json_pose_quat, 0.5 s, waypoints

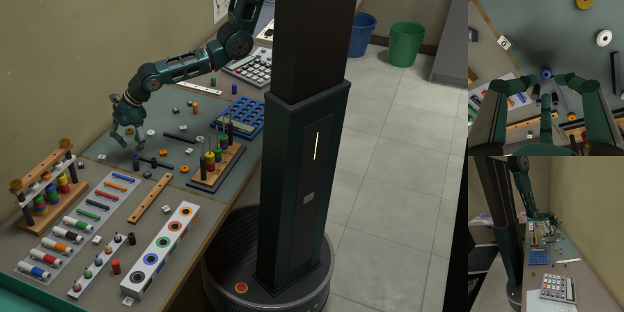R 227 392 70, 4 1 -100, -43 -90 -3, 36, tips 0 -26 153, 23 13 152, -23 13 153. Base. Camera -925 877 1008, 61 -47 -63, -61 -80 0
{"arm": {"position": [0.227, 0.392, 0.070], "rotation": [0.011, -0.975, 0.222, -0.017], "gripper": 0.036, "thumb": [0.000, -0.026, 0.153], "index": [0.023, 0.013, 0.152], "middle": [-0.023, 0.013, 0.153]}, "base": [0.000, 0.000, 0.000]}

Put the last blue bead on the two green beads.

{"arm": {"position": [0.228, 0.392, 0.017], "rotation": [0.019, -0.976, 0.216, -0.010], "thumb": [0.000, -0.026, 0.152], "index": [0.023, 0.013, 0.153]}}
